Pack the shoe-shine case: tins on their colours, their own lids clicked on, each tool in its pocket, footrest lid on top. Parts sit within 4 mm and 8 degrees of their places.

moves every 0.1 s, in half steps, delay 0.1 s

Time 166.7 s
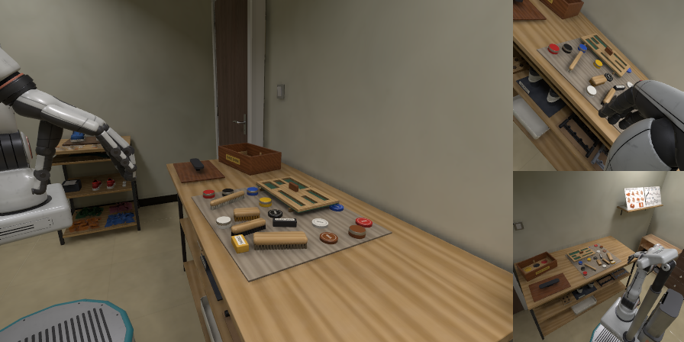C517 R406547387500600500577500564137t521485675i530648677m506649678r482650673l460647646e316456435

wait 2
Ri501500500m501500500r500485502l500497502
Ri503500500m502500500r501441491l502469509
Ri503500500m503500500r502417458l509424494
Rr503431425l510414454
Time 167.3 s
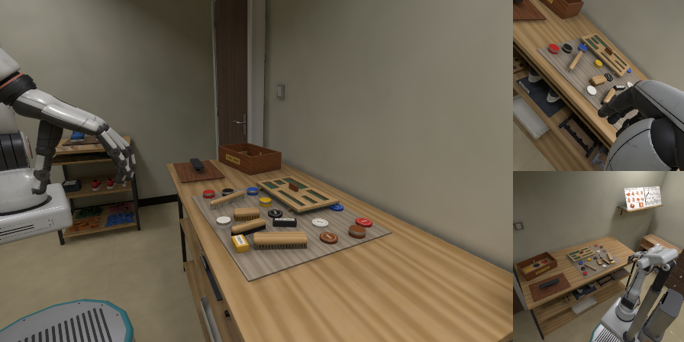C517 R406547387500600500577500564137t521485675i532648677m507649678r483607670l462625654e316456435

Rr502469435l506446436
Rl501487452
Rr501500492l499502479
Ri501500500r501500497l501500495
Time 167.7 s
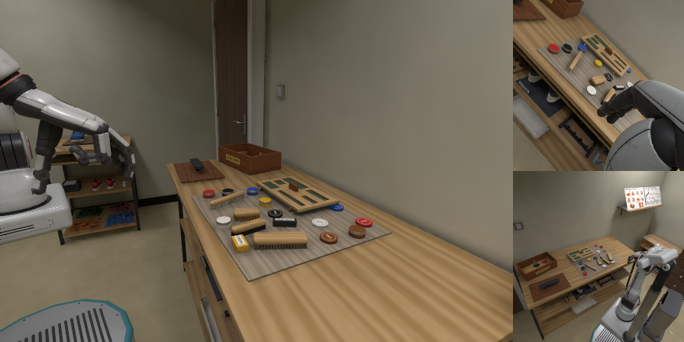C517 R406547387500600500577500564137t521484675i533648677m509649678r485557596l469555591e316456435

R498500501l501500497 B504500498
Rl501500497 B513501491
R502500503l501501498 B527503483
Rl501501498 B539504475
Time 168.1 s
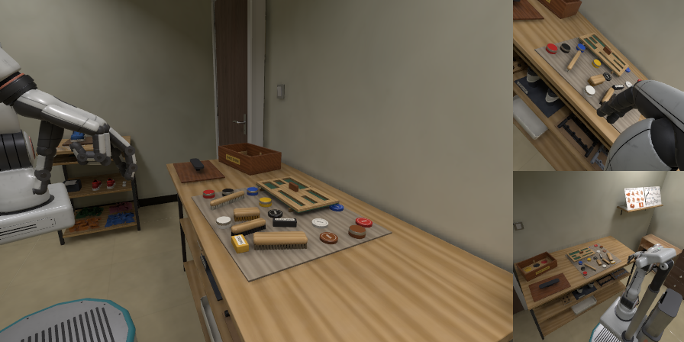C517 R407547388500600500578500563137t521484675i534648677m509649678r486557594l469555586e318456436

B549505469
B556505465
B560505462
B561505461
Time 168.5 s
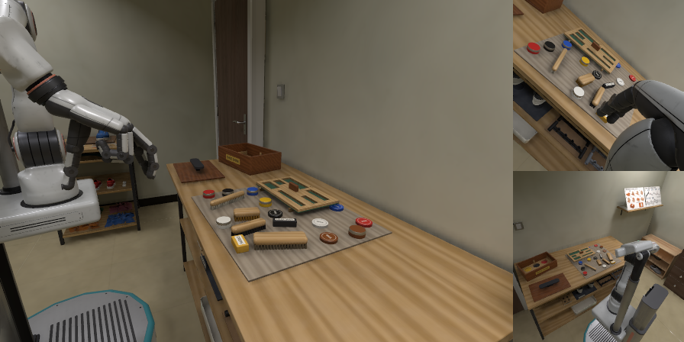C517 R419547393500600500584500555137t521484675i534648677m509649678r486557594l470556584e333456449

B559505462
B553504465
B547504470
B536503477
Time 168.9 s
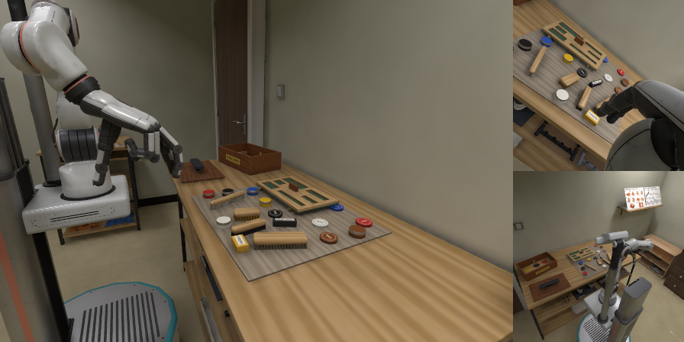C517 R432547397500600500589500545137t521484675i534648677m509649678r486557594l470556584e353456463

B524502484
B510501492
hold
hold
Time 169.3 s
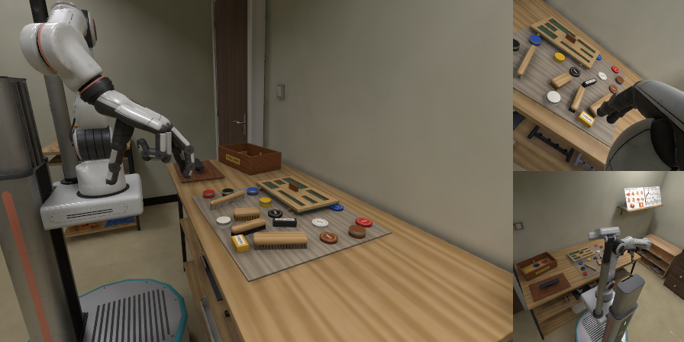C517 R437547398500600500591500541137t521484675i534648677m509649678r486557594l470556584e363456468

R498498501
hold
hold
hold
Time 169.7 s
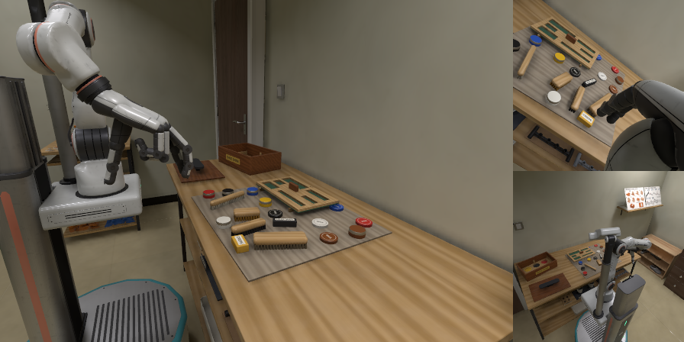C517 R437547398500600500591500541137t521484675i534648677m509649678r486557594l470556584e362456468

R501484502
R508466501500502500500
R528446504500508500500
R552436506500514500500
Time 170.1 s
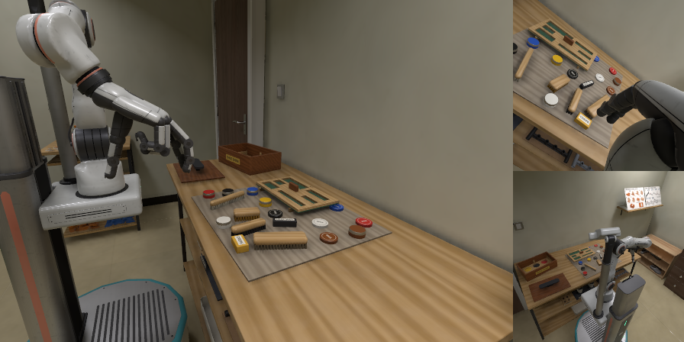C517 R438542398500600500592500540137t521484675i534648677m509649678r486557594l470556584e362456469

R581436514500524500500
R601448522500534500500
R610468533499540498500
R607484542499542498500
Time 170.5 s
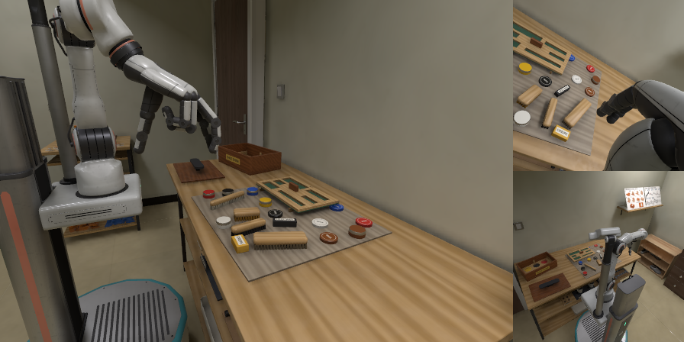C517 R457529402499600501598501520137t521484675i534648677m509649678r486557594l470556584e363456470

R591498552498542497500
R573512558496542495500
R554524562496540495500
R539532566498536497500
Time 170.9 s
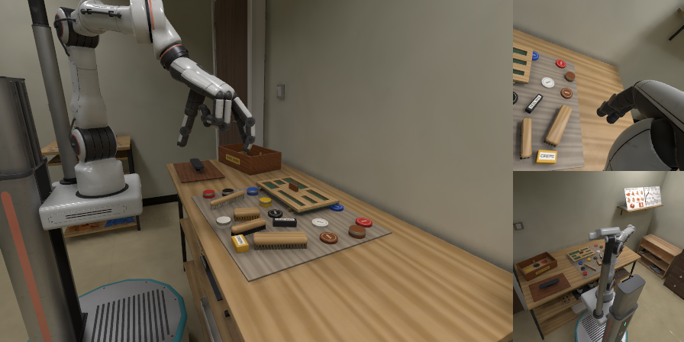C517 R476530413498600501599502488137t521484675i534648677m509649678r486557594l470556584e362456473

R528538567498534497500
R515546566498530497500
R505554566499528498500
R498560564499526498500
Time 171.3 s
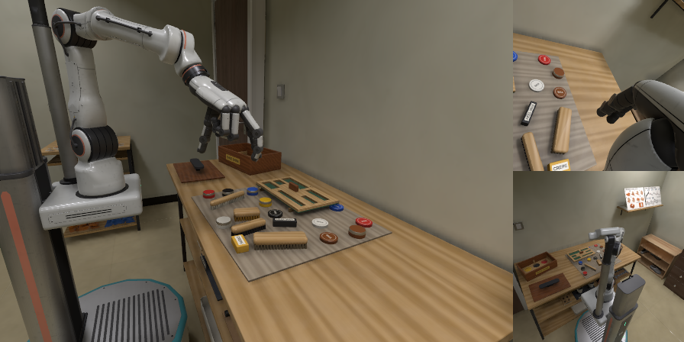C517 R481539427499600500593501463137t521484675i534648677m509649678r486557594l470556584e358456477

R494570562499524498500
R490582560502522499500
R488596551502520499500
R488604541500516500500
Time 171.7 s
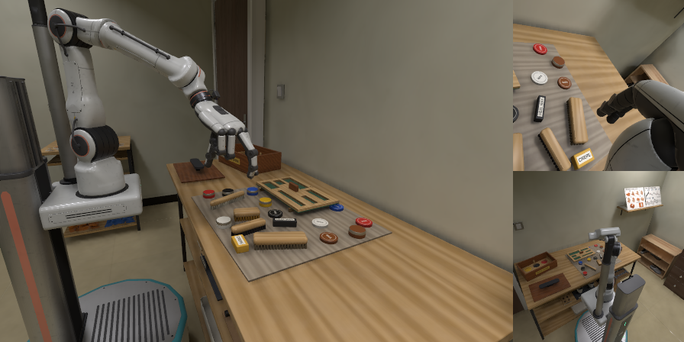C517 R480556440500600500585500447137t521484675i534648677m509649678r486557594l470556584e355456477

R492598526
R494582512502504499500
R497556502502502499500
R498532501
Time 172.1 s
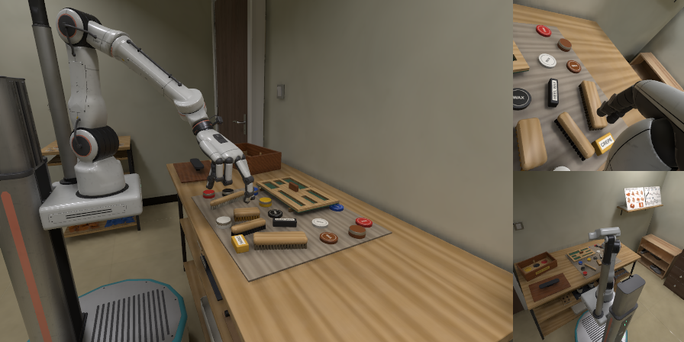C517 R478576444500600500581500442137t521484675i534648677m509649678r486557594l470556584e363456475

R500514500
R499504498
hold
hold
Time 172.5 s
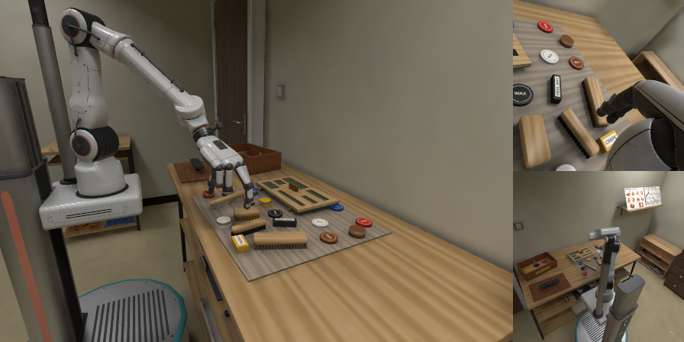C517 R479579444500600500581500442137t521484675i534648677m509649678r486557594l470556584e366456475

hold
hold
hold
R499496498
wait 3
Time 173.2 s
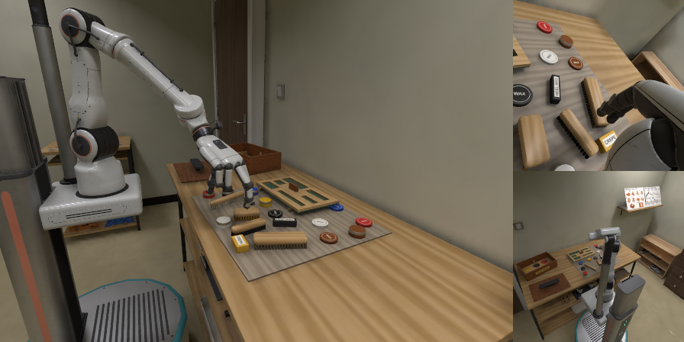C517 R479579444500600500581500442137t521484675i534648677m509649678r486557594l470556584e365456475

R508496511500496500500t500504501i500493501m500496500
R522492526500488500500t500510501i500487501m500490500
R544492549500478500500t500511501i500486500m500488500
R563496570500468500500t500513500i500489500m500488500
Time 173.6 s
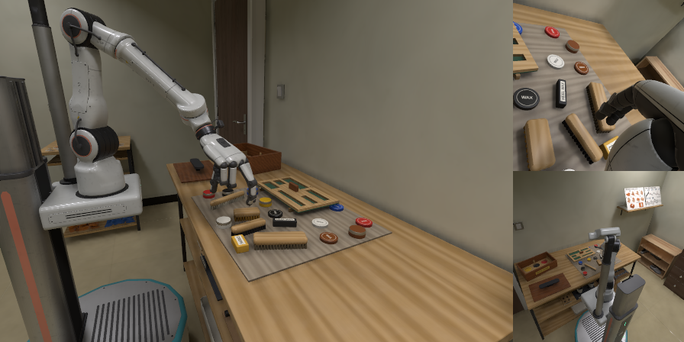C517 R482578448500600500585500447127t522492677i534637678m509642678r486557594l470556584e366456475

R576500585500462500500t500512500i500488500m500488500
R583502590502460499500t500512500i500487500m500488500
R585502594502458499500t500513500i500488500m500488500
R584504592503458498500t500512500i500488500m500488500
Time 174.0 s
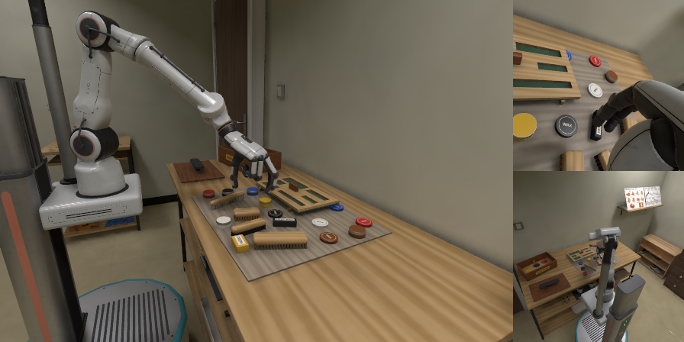C517 R499578467499600499596501473096t522507677i534621678m509626678r486557594l470556584e378458475

R585506594503458498500t500511500i500488500m500488500
R584508592503458498500t500510500i500488500m500488500
R584510592502458496500t500510500i500488500m500488500
R582512593504458495500t500509500i500488500m500488500
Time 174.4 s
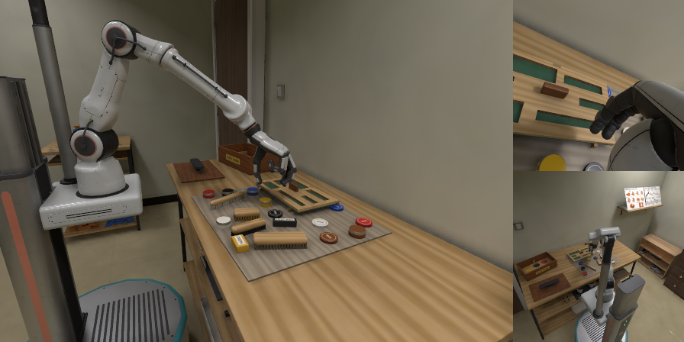C517 R518580487498600498600502506066t522521677i534606678m509611678r486557594l470556584e394463477

R581512592505458496500t500509500i500488500m500488500
R576514585505462496500t500510500i500489500m500488500
R564516572505468496500t500510500i500494500m500488500
R548518557505476496500t500510500i500496500m500495500
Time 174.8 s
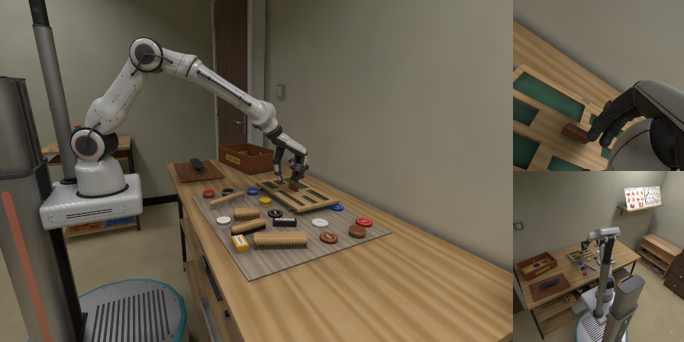C517 R535583506499600498594501535039t522533677i534591678m509595678r486557594l470556584e411474481

R532516536505484496500t500499500
R516514518503492498500t500506499i499495499m500496499r500501498l500500499
R505508506t500502500i499500500m500498500r499500500l500499500
Rt500505500i500501500r500500501
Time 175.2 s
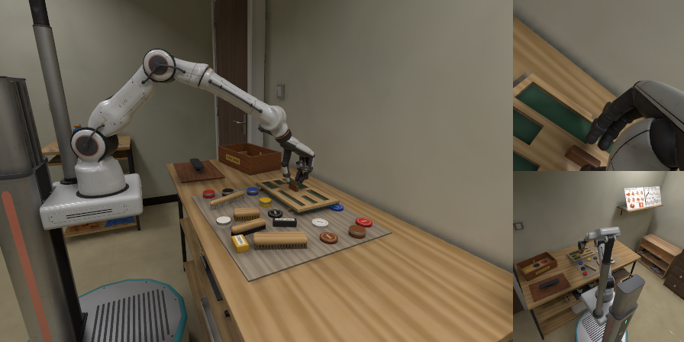C517 R541587513500600499589501545028t522539676i533587678m509589678r486557593l470556584e420481483

R497498500502500499500t499500500i500501500m501500500r500500501l500500501
Rt500508498i500496499m500496498r500501498l500501498
Rt500502500i500501500m501500500r499500500l500501500
R499500498t500503500i500499500m500499500
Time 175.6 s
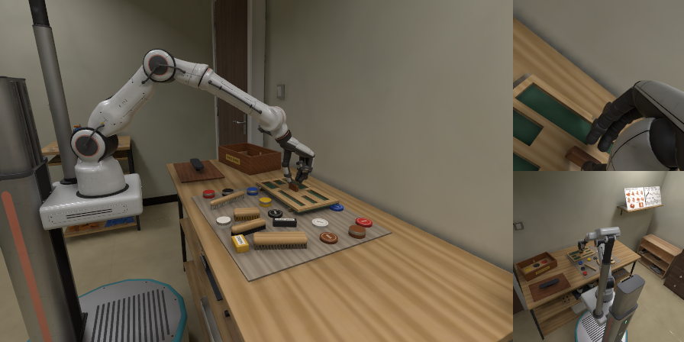C517 R541587513500600500589500545021t521545676i533586677m509587677r486557593l470556584e420481483

R497510500t500498501i500503501m500502501r500500501
R496522501
R497528502502500499500
R498524501
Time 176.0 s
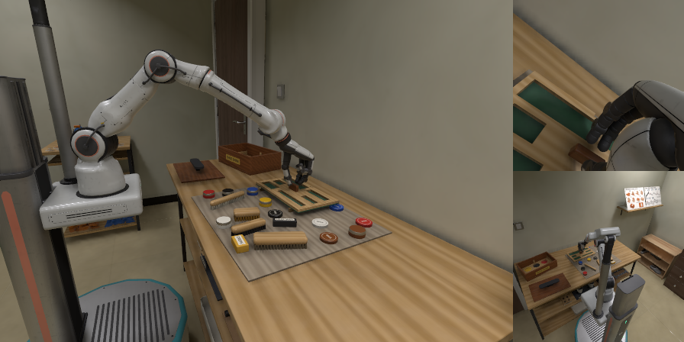C517 R541591514500600500589500545023t521544676i533589678m509589678r486557594l469556584e421482483

R497514500
hold
hold
hold
hold
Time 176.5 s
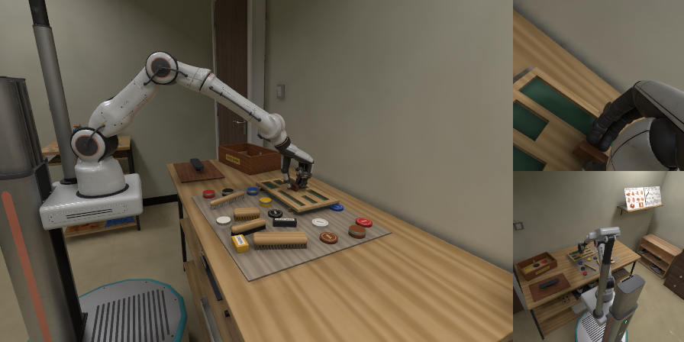C517 R541594514501600501589499545024t522544676i533589678m509589678r486557594l469556584e422483483

hold
hold
R497498500
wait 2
Rt500502500i500496499m500498500
Rt500505500i500494499m500495500
Ri500495500
Rt500504500i500496500m500495500
Rt500499500i500496500m500495500
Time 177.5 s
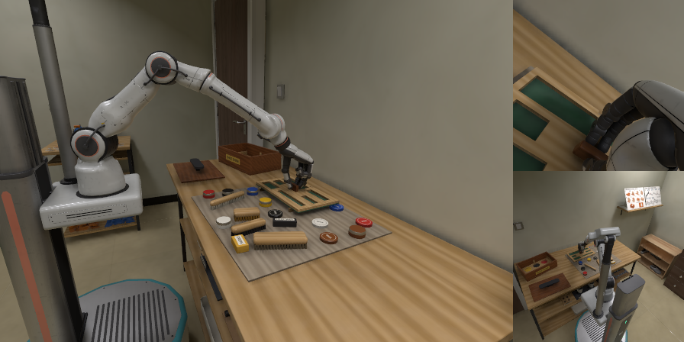C517 R541594514501600501589499545016t522548677i533584678m509585678r486557594l469556584e422483483

Ri500495500m500495500
Ri500498500m499500500
R497498500t501511497i499497498m499496497r500500499l501500499
Rt502523493i498493496m499492495r500500496l501500496
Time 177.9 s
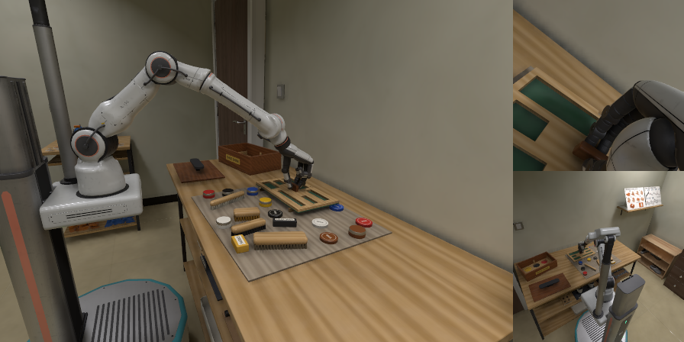C517 R541593514501600501589499545013t522546677i533580678m509581678r486557594l469556584e422483483

Rt503530489i498488495m500487494
Rt503528490r500500496l501501496
Rr500500496l501501496
Rr500501496
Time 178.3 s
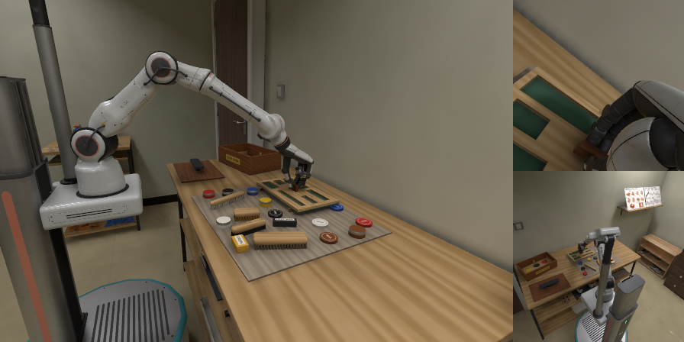C517 R541594514501600501589499545008t522551676i533580677m509580677r486557589l470556580e422483483

Ri497487495r500501496l500501497
Rt502526490m498487494r500501496l500501497
hold
R498490494r499501496l500501497
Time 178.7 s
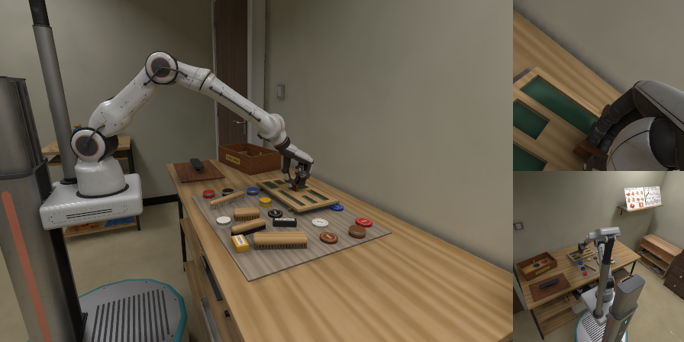C517 R541594514501600501589499545008t522551676i533580677m509580677r486558584l470558576e422483483

R499482486500504500500
R500474467500510500500
R499470446500516500500r500502499l500501499
R500470423500524500500
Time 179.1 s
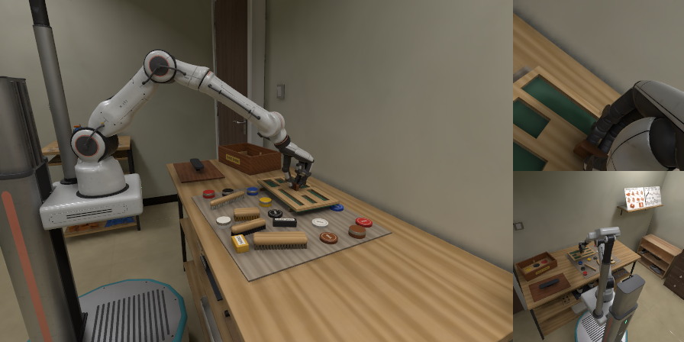C517 R541591510501600501591499542008t522551676i533580677m508580677r486558581l469559573e420482482

R500472407500528500500
R500478400498530501500r500502499
R500480397497532500500
R501482394497534500500
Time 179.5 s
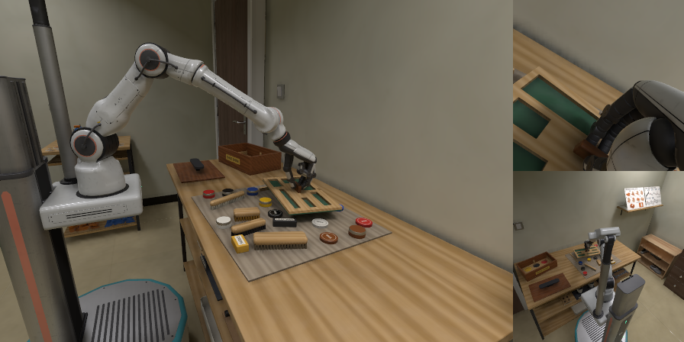C517 R541586491501600502597499523008t522551676i533580677m508580677r486560580l469560573e417478477

R499484396498532501500
R501486394497532500500
R500488393497532500500
R501488394497532500500
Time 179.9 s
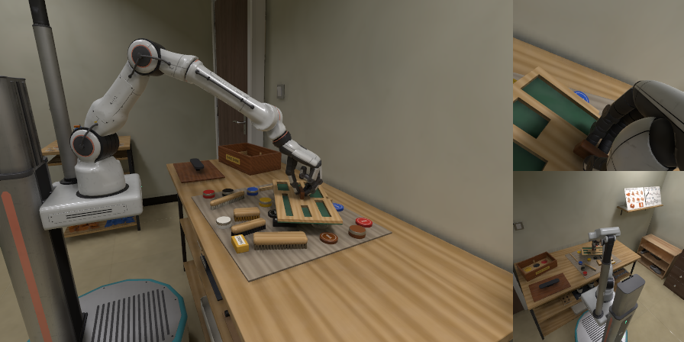C517 R542583468501600501600499497008t522551676i533580677m508580677r486561579l469560572e415476471

R502490393497534500500
R502492396497532500500
R500494393496532501500
R499492396496532501500
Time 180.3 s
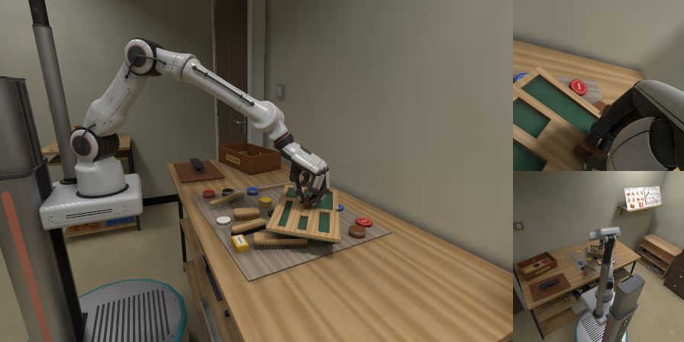C517 R542582444501600501596499473008t522551676i533580677m508580677r486561579l469560572e415477465

R501494394497534500500
R501496394497534500500
R501498394497532500500
R502500396497532500500
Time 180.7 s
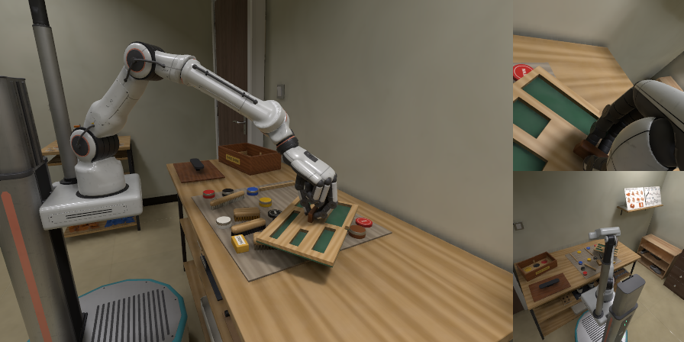C517 R543582421501600501586500449008t522551676i533580677m508580677r486561579l469560572e418481459

R501502394497534500500
R500504393497534500500
R500506397497532500500
R502510399496532501500
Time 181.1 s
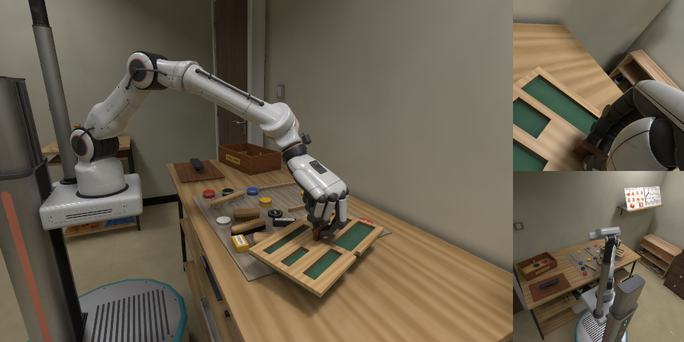C517 R543583398501600501571500430008t522551676i533580677m508580677r486561579l469560572e423489452

R501514402496530501500
R500520417497526500500t501526490i498488495m500487493
R500522430497522500500
R500524450497516500500
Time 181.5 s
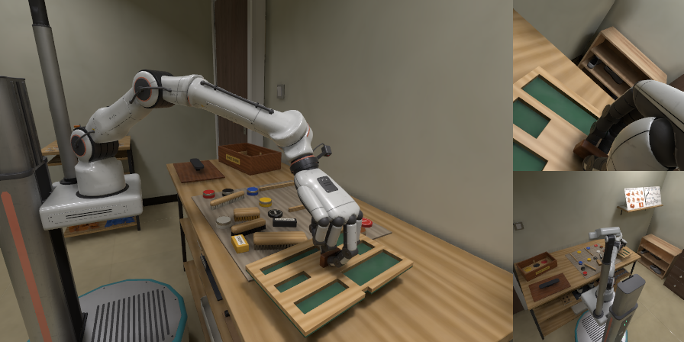C517 R543587376501600500553500415008t522551676i533580677m509580677r486561579l469560572e429501444

R498524464497512500500
R498520481
R501512494
hold
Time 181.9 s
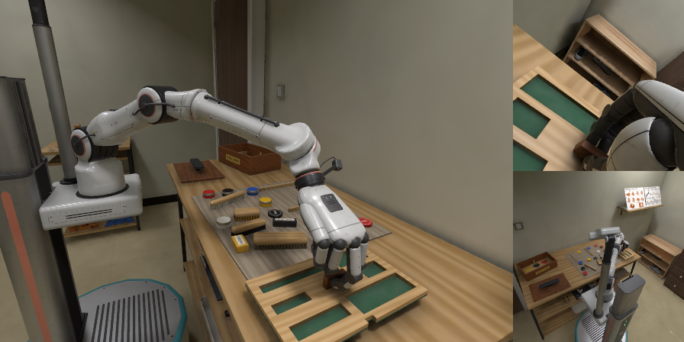C517 R544593368501600500545500411008t522551676i533580677m509580677r486561579l469560572e432510440

R498496501
hold
hold
R497506502497500500500
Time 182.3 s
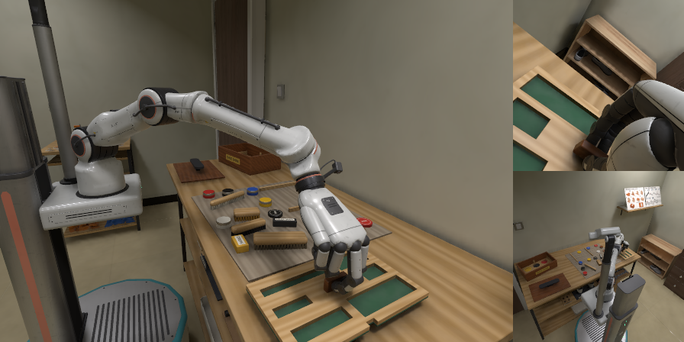C517 R544594367501600499546499411008t522551676i533580677m509580677r486561579l469560572e432511440

R496514505494500502500
R498516504
R498510501
R497508500
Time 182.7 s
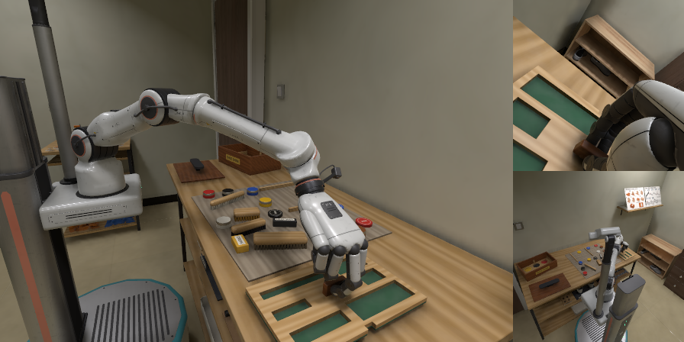C517 R544597368500600497546497411008t522551676i533580677m509580677r486561579l469560572e433512441

R496506501
R497502502
hold
hold
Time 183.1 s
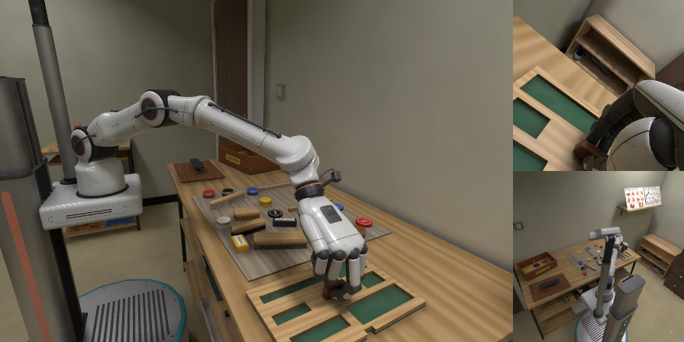C517 R544599368500600497546497411008t522551676i533580677m509580677r486561579l469560572e433512441

R497500500t500513496i499494498m499493497
Rt500499500i500499500m500499500
Ri500501500m500501500
Rt500499500i500502500m500502500
R497500502t500499500i500503500m500502500
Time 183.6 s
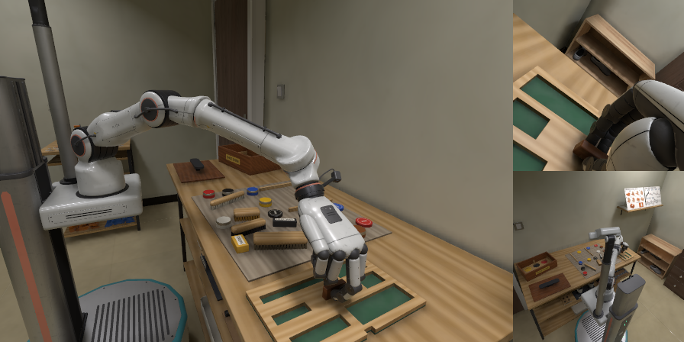C517 R544599368500600497546497411012t522549676i533582677m509582678r486561579l469560572e433513441

Rt500498500i500503500m500503500
Rt500495500i500505500m500507500r500497504l501497503
Rt500496500m500506500r500496505l500498504
Rr500497510l501497508
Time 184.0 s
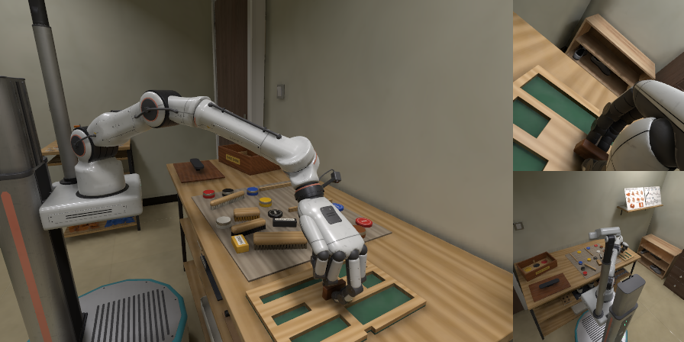C517 R544599368500600497546497411020t522545676i533586677m509587677r486559582l469558574e433513441

Ri501502500l500499505
Rr500499505
Ri500501501r500500503l501500502
Rr500500503l501500502
Rr500500503l501500502
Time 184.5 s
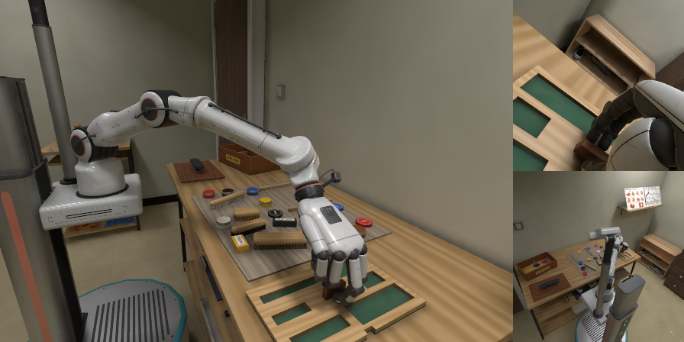C517 R544599368500600497546497411024t522544676i534589678m509589678r486557591l469556581e433513441

Rl500500502
R498488501
R498474501l500499502
R500458507
